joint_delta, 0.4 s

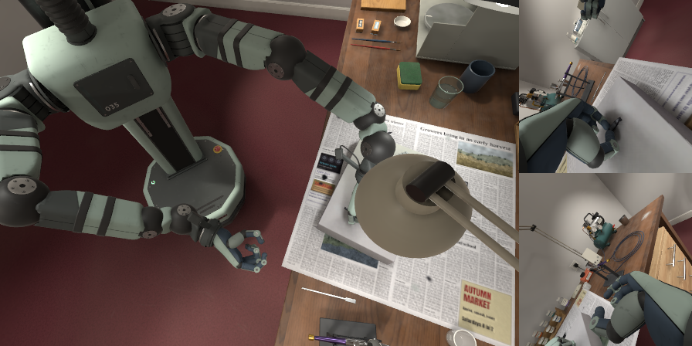R joints 100 5 46 84 -16 39 46, 627 136 905, 33 94 5, 89 -30 -35, 9, tips 15 24 91, 15 55 91, 5 36 62, -8 34 56. L joints 102 31 -4 38 -44 -38 -50, 649 382 801, 13 9 -99, -62 78 -1, 0, tips 15 -29 91, 16 -45 92, 5 -37 57, -8 -34 51. Torso joints 620. Camera 744 114 1522, -41 14 -90, 48 87 -9

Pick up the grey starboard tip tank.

R500500500500500500500501t500499500i500500500m500500500r500500500 L532497483520495495508500t500498499i500503499r500499500
